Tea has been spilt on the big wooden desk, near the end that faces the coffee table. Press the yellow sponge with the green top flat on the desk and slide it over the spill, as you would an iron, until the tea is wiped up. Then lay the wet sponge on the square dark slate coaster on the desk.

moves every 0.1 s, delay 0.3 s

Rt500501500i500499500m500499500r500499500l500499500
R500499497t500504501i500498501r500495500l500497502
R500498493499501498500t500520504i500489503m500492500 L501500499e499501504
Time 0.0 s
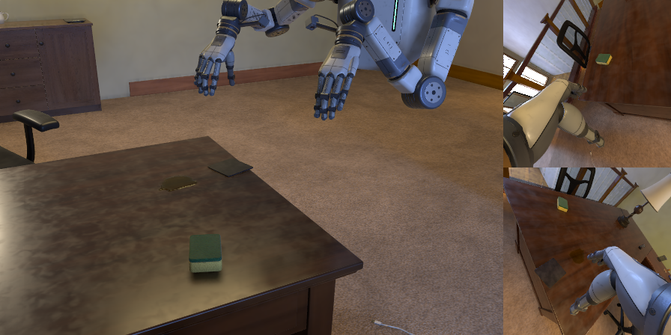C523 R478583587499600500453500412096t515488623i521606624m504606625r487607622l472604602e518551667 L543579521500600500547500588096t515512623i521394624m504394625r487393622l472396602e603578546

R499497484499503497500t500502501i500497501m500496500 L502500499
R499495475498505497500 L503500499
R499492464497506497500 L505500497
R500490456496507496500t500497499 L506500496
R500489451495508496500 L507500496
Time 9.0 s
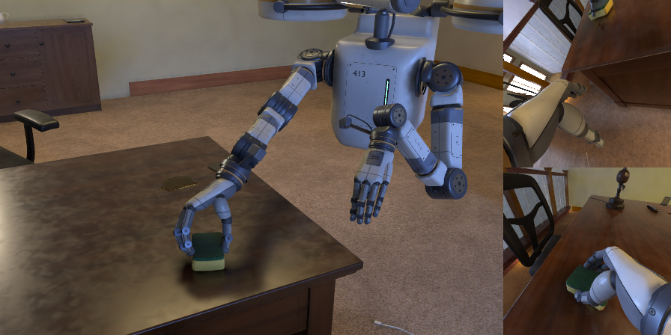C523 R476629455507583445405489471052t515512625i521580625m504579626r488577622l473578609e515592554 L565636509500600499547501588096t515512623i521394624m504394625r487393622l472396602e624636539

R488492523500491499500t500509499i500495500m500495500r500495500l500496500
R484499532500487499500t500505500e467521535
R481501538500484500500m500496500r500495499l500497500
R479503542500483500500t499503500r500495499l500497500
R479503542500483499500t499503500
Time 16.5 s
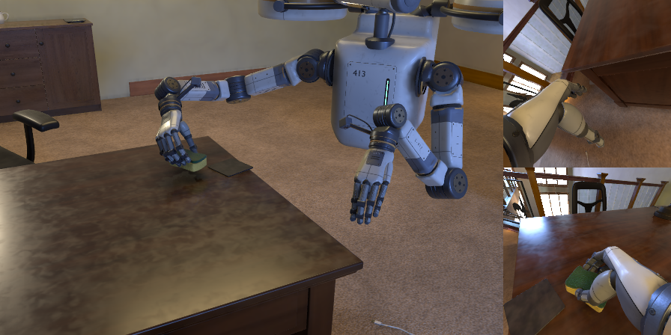C523 R458623561548584473468488406043t516516625i521575626m504573626r487569622l473569609e487601641 L565636509500600499547501588096t515512623i521394624m504394625r487393622l472396602e624636539

R542502513500504500500
R536506511500503499500
R525513506
R515518503500500500500
R507517502
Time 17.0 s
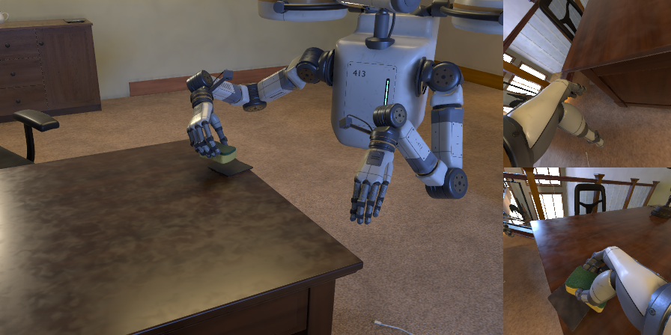C523 R479622567546584470461489409043t516516625i521575626m504573626r487569622l473569609e500610653 L565636509500600499547501588096t515512623i521394624m504394625r487393622l472396602e624636539

R502513501
R500507500
hold
hold
Rt499503500i499500500m500499500r501500500l500502500
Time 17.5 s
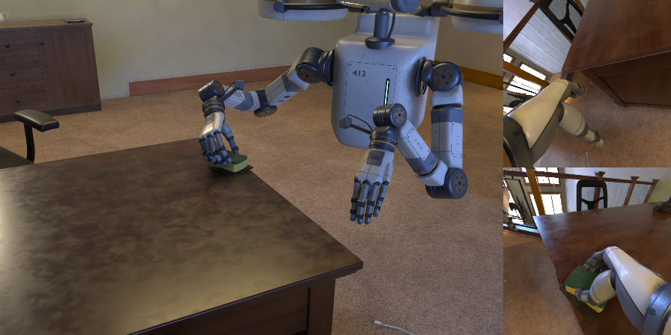C523 R485629569546583470461489409043t516516625i521575626m504573626r487569622l473569609e509615656 L565636509500600499547501588096t515512623i521394624m504394625r487393622l472396602e624636539

Rt499496500i500507500m500508500r500510500l500508501
Rt499488500i500515500m500517500r500517500l499522499
Rt499487500i500516500m500517500r500521499l499522497
Rt500488499i500513499m500512499l500515497
Rt500495499i500505499
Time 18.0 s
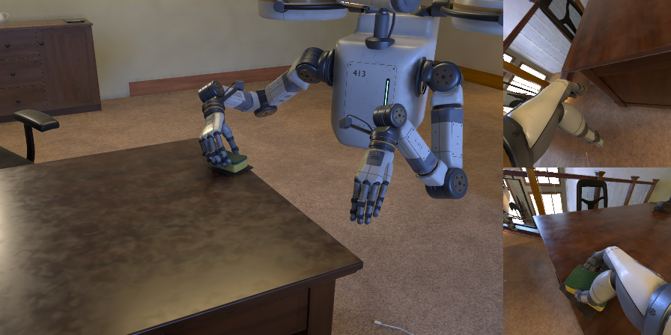C523 R485629569546583470461489409048t516514625i521577626m504576626r487572622l472572610e509616656 L565636509500600499547501588096t515512623i521394624m504394625r487393622l472396602e624636539

Ri500501500
Ri500499500
R500497500t500493500i500506500m500507500r500508500l500506497
R500492500i500507500
R500483500
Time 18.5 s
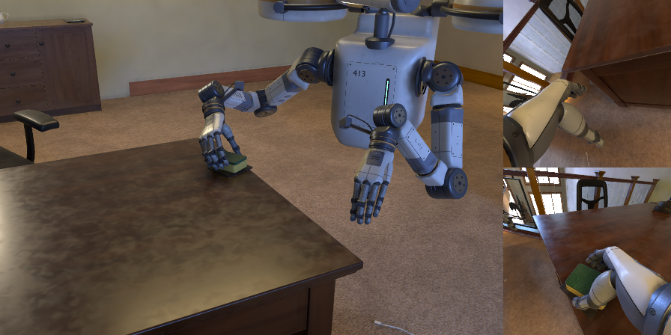C523 R485629569546583470461489409078t515500624i521594625m504594625r487593621l472595607e509616656 L565636509500600499547501588096t515512623i521394624m504394625r487393622l472396602e624636539

R500474500
R503465502
R507458505
R510458508
R511463509
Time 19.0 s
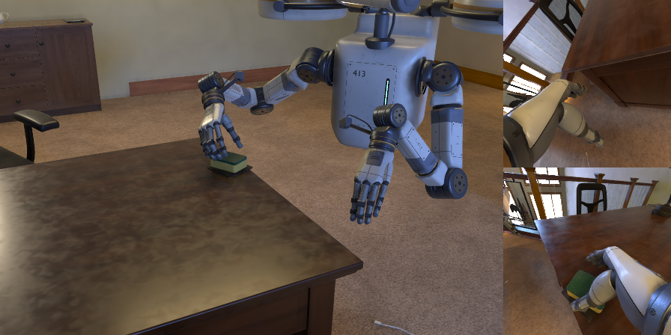C523 R485621569546583470461489409092t515493624i521601625m504600625r487601622l472601604e507614655 L565636509500600499547501588096t515512623i521394624m504394625r487393622l472396602e624636539

R510470507
R507480505
R503490503
hold
hold
